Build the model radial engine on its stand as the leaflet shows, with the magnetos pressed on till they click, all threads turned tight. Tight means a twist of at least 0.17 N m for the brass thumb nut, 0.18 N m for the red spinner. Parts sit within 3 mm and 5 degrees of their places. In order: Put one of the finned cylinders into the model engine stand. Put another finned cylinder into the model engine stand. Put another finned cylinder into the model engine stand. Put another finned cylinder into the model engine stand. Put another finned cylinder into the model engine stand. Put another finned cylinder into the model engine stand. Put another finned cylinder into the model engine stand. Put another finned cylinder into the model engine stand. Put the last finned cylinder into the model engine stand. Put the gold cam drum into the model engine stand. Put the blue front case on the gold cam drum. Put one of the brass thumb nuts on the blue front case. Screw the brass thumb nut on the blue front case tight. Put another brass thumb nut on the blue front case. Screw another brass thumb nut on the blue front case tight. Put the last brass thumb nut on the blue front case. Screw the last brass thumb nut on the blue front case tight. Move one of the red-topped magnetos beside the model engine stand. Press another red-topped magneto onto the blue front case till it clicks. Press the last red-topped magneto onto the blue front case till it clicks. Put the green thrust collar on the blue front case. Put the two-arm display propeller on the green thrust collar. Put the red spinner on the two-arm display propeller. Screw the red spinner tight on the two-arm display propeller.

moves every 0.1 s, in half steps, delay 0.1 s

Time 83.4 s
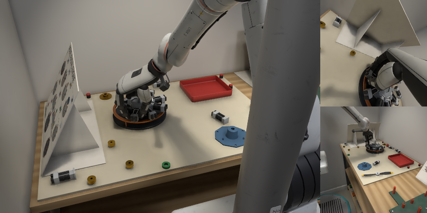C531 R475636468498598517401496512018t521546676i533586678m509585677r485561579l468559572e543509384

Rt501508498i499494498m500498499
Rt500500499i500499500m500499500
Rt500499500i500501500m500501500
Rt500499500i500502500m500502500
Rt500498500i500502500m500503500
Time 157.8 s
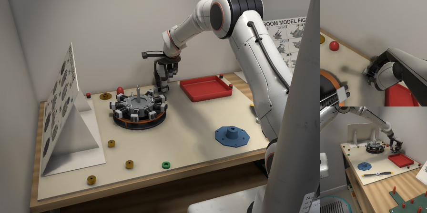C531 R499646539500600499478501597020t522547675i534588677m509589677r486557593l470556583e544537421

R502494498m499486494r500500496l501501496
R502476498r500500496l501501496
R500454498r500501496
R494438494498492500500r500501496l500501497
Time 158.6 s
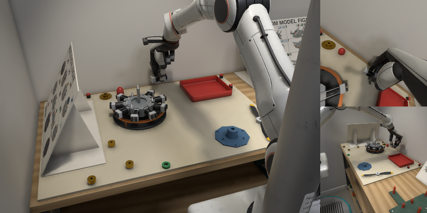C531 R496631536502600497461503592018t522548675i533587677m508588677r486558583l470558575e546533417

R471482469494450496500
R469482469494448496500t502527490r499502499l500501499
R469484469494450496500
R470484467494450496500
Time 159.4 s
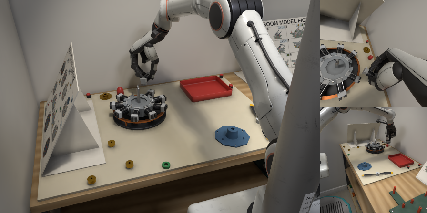C531 R483624523514599498409513539018t521548675i533587677m508588677r486560580l469560572e544537420

R470484465496450494500
R470486465498450494500
R474486467500454494500
R477488469498458494500
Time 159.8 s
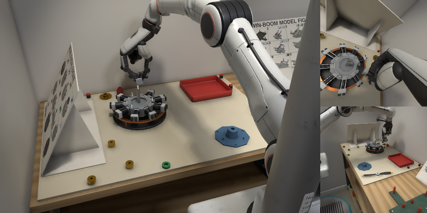C531 R477620516518598504402518503018t521548675i533587677m508588677r486560580l469560572e540543423

R479492471498464494500
R485506477500470494500
R489516481500476496500
R495524488498488498500
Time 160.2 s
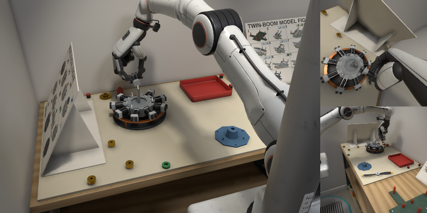C531 R472620511520597510405522477018t521548675i533587677m508588677r486560580l469560572e535548424

R500524494498496500500
R504514498
hold
hold
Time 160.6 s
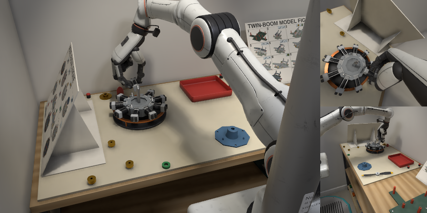C531 R472624510520597510406522473018t521548675i533587677m508588677r486560580l469560572e534551425

R502498498
R502500498
R502508498500502500500
R504514500500504500500
R504514498502502500500
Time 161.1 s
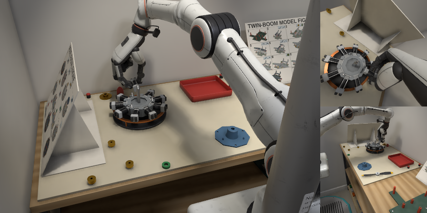C531 R472625510520597509406522474018t521548675i533587677m508588677r486560580l469560572e534551425

R504512496504500502500
R502508496
R502506498
R502504496502498500500
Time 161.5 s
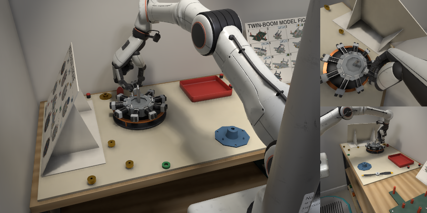C531 R472628510520597511406522475018t521548675i533587677m508588677r486560580l469560572e535548424

R502500492
hold
R500498496t501527490r500501499
R496498496
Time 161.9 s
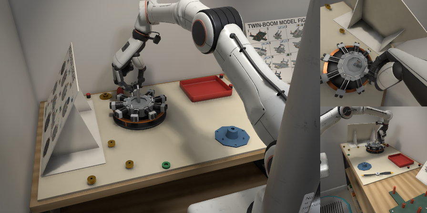C531 R472629509520597512406522475018t521548675i533587677m508588677r486560580l469560572e535547423

R494498496
R496498496500502504500
R500498498498504506500
R504498500495504512500
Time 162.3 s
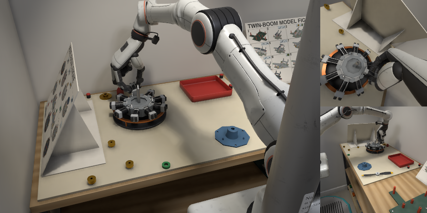C531 R471629509519598511406521475018t520548675i533587677m508588677r486561579l469560572e535547423

R508500500495504516500
R510500502495504518500
R508502500495502516500
R506502500496498510500
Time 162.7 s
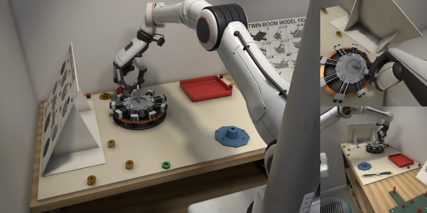C531 R471630509509599508403511477018t519548675i533586677m508588677r486561579l469560572e538545424

R504502500498496504500
R504504502498494500500
R504504502500494498500
R504506500500496500500
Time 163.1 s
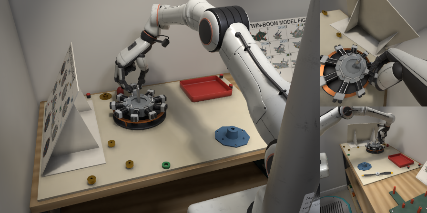C531 R471630510505600505403506475018t519548675i533586677m508588677r486561579l469560572e539548426

R504506500500496500500t504527490m500485494
R504508500500498502500
R504512500500502504500
R508514500498504506500
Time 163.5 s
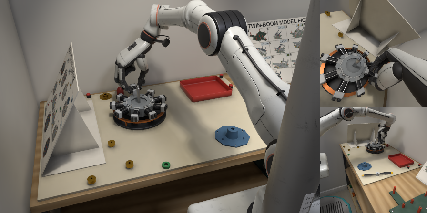C531 R471631510504600505404505472018t520548675i533586677m509589678r486561579l469560572e539550427

R508516500498504506500
R506516498498502504500
hold
R502502498
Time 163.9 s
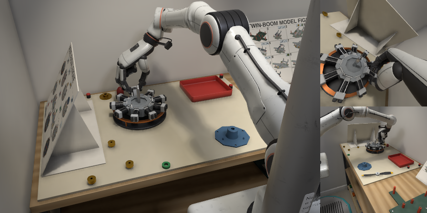C531 R472633510501600502403501475018t519548675i533586677m509588678r486561579l469560572e540550427

hold
R502498498
R502490498t505527490
R502482498
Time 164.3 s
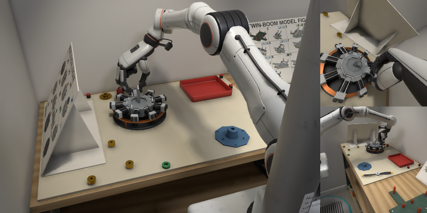C531 R472633510501600503403501475018t520548675i533586677m509588677r486561579l469560572e540550427

R502478498
R502478498
R502476498
R502476498
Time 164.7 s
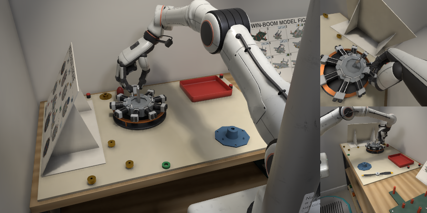C531 R472629510500600503403501475018t521548675i533586677m509587677r486561579l469560572e540548427

R502478498
R502480498
R502486498
hold
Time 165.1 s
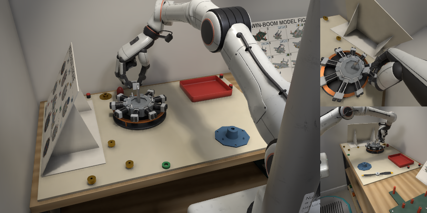C531 R472625510500600503403501475018t521548675i533586677m509587677r486561579l469560572e541547426

hold
R508484504502504500500
R520470511504508500500
R539482526510516502500
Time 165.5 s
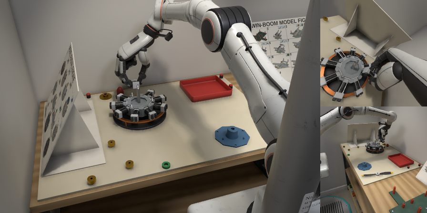C531 R472623510501600503403501476018t521548675i533586677m509587677r486561579l469560572e541547426

R556506539516524505500
R570524551520530505500
R573532555522532503500t505527491m498486494
R572542553522532501500
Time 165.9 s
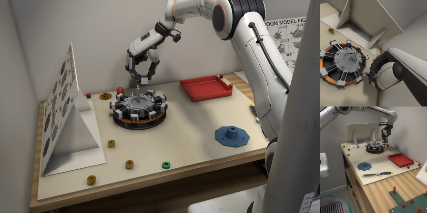C531 R483624519500599513400501492018t521548675i533586677m509587677r486561579l469560572e547538422

R566546547520528501500
R550552536516522501500m500489494
R535554526512516499500
R519552513508508498500t503526491i499488496m500490496
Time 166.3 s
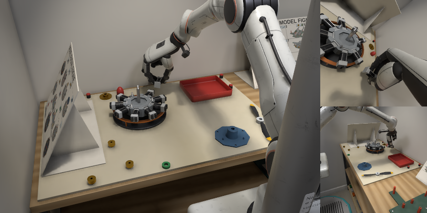C531 R496634531503597525401499514018t522547676i533586677m508586676r486561579l469560572e552534421

R510546504
R504534500
R502522498
R500508498
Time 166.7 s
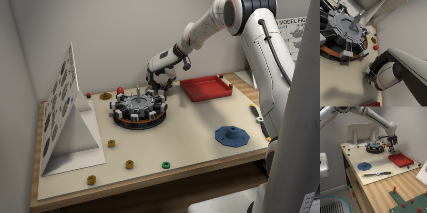C531 R499644533504596528401500517018t522547676i533586677m509586677r486561579l469560572e552537423

R500502498t502525491i499489496
hold
hold
R502498498500502500500t501512497i499494499m500495498
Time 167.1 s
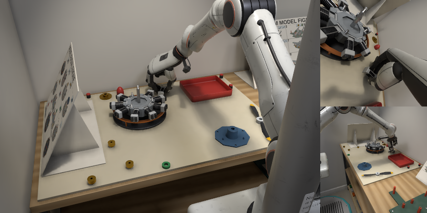C531 R499645533505596529401500517018t522547676i534587677m509586677r486561579l469560572e552537423

Rt501500500i499500500m500499500
Rt500499500i500501500m500501500
Rt500499500i500502500m500502500
Rt500499500i500502500m500503500
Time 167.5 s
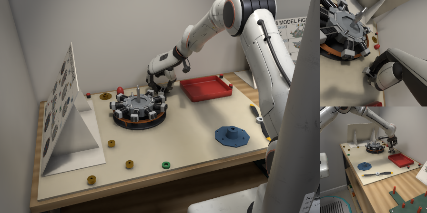C531 R499645533505596528402500518021t522545676i533588677m509587677r486561579l469560572e552537423

Rt500498500i500503500m500503500
Rt500491500i500509500m500508500r500498505l501497503
Rl500498504
Rm500506500r500496506l501497508
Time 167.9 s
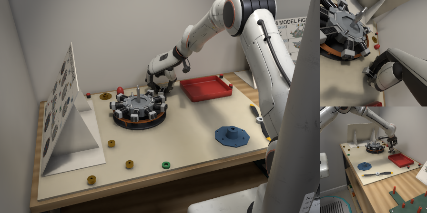C531 R499645533505596529402500518029t522542676i533592677m509592677r486560580l469559573e552537423

Rm500503501r500498508l500499505
R500486498t500499500
R500466498r500501505l501500502
R500448500496500502500r500500503l501500502
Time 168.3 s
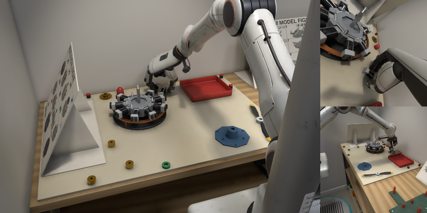C531 R499645533505596528402500518041t522536676i533598678m509598678r486557590l469556580e552537423

R502442504486498503500r500500503l501500502
R504454506476498503500l500500503
R504474508472500505500
R502488508472500505500
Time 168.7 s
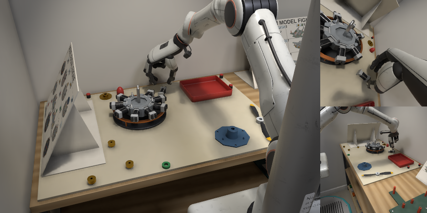C531 R499634533503598520401500517042t522535676i533598678m509598678r486557594l470556583e553538424

R502496504476500503500l501499501
R502498502484500503500
R504496500490500502500
R504496500494500502500
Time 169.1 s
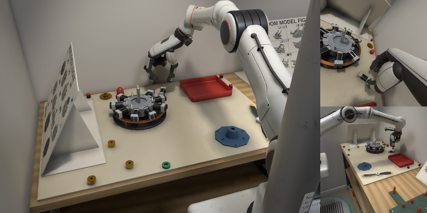C531 R499633534500600502401500517042t522535676i533598678m509598678r486557594l470555585e553551432

hold
hold
hold
R500514498500504500500i500501500
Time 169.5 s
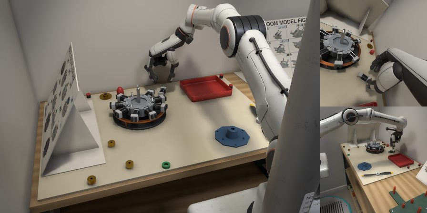C531 R499632534500600499401500517042t522535676i533598678m509598678r486557594l470555585e553554433

R502530498500506500500t500505499i500499500m500497499r500500498l500500499
R502540496t500501500m500498500r500500499l500501500
R502538498t500503500i500499500m500498500
R502534498t500509499i500496500m500496499r500501497l500501497
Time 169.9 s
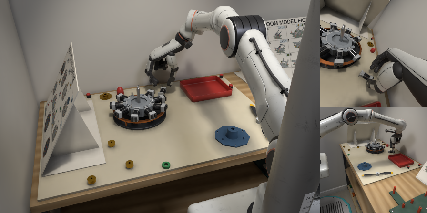C531 R499638534500600499402500519038t522538676i533598678m509596677r486557593l470555584e553554433

R502528498t500499500i500501500m500499500r500500501l500499500
R500520498i500500501m500502501
R500514498t499494501m500503501l500500502
R502508498
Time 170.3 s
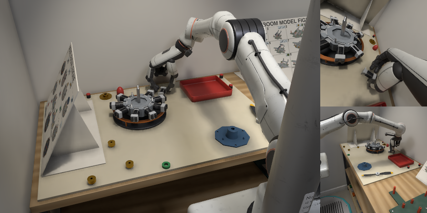C531 R499645534500600499402500519036t522539676i533597678m509595678r486557593l470555584e553557434

Rl501500500
hold
hold
R500498498t500506500i500493500m500494500
Rt500511500i500488500m500489500
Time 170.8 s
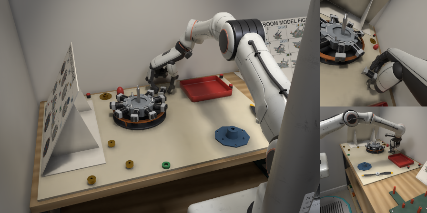C531 R499646534500600499402500519039t521536676i533597679m509597678r486557594l470555585e553557434

Rt500504499i500496499m500498499r500500499
Rt501514496i499492497m500493497r500501497l500501497
Rt500499500i500498499m500496500r499500500l500501500
Rt501507499i500494499m500494499r500500499l500500499
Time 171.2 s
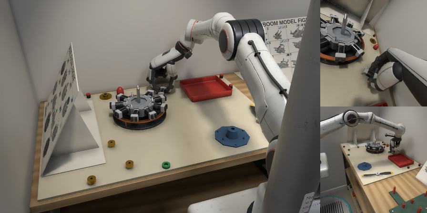C531 R499646534500600499402500519023t521545675i533588677m509590677r486557593l470556584e553557434

Rt502519494i499489497m499491496r500501497l500500497
Rt503532488i498485495m499487493r500500496
R500488498m499487494r500500496l501501496
R500466498t503530489i497485495r500500496l501501497
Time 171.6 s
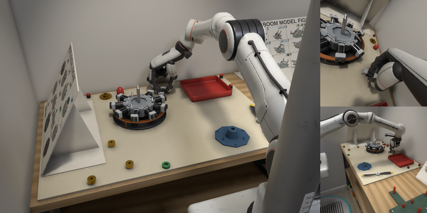C531 R499646534500600499402500519019t521546675i534585677m509587677r486558590l470556581e553557434

R496444494500498498500r500501496l501501497
R489428487500494496500r500501496l500501497
R471422475500488494500r500501496l500501497
R450426458501478488500t503528490r500501496l500501497
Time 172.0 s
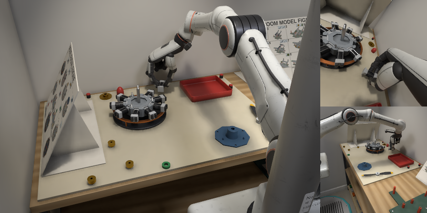C531 R498636533501600500402501517018t521547675i533585677m509587677r486558585l470557577e553553433

R432438445503468484500
R425456436503464482500i498486495r499501497l500501498
R427470437503466482500
R433478441503468484500
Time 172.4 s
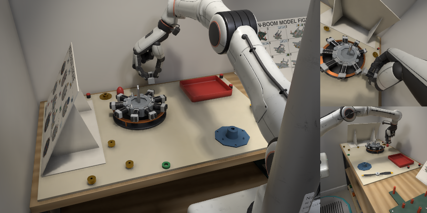C531 R485623523511599503401511496018t521547675i533585677m509587677r486559581l469559573e544550429

R446490449503474488500t503527490m500487495r500502499
R458506458502480490500
R473518473502486494500
R489522487
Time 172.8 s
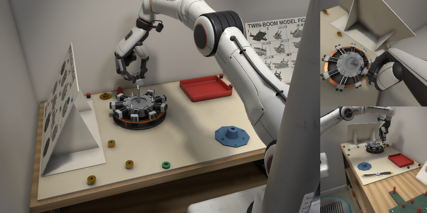C531 R473621512520598510405521477018t521547675i534585677m509587677r486560580l469559573e536550425

R500518496
hold
Rt503526491i498487496m499488495
hold
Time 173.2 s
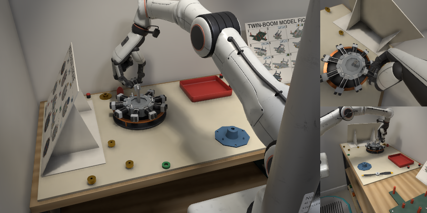C531 R472625511520597510406522475018t521547675i534585677m509587677r486561580l469559573e534550425

hold
R500508498498506500500
R500516500496510500500t503525492
R500518498498506500500
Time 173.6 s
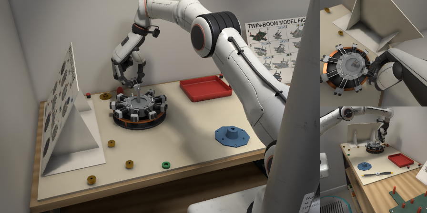C531 R471625511520597509405522476018t521547675i534585678m509587677r486561580l469559573e534550425

R502512498504502502500
R502508496
R502504496t503523492i498488496m499489495
R502504494502498500500
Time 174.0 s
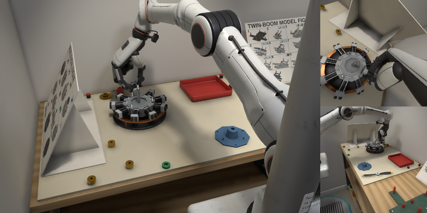C531 R471629511520598509405522479018t521546676i534585678m509587677r486561580l469559573e535549424

R504500494t503522492i498489496
R502496494
R500496494
R496498496t503525492i498488496
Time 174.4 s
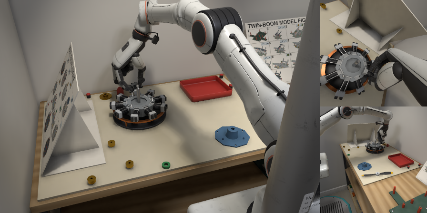C531 R471629510520597510405522479019t521546676i534585678m509587677r486561580l469559573e535547423

R494498496t503526491i498487496m499488495
R496498496498502502500t503527491
R498498498498504506500
R502498500497504512500
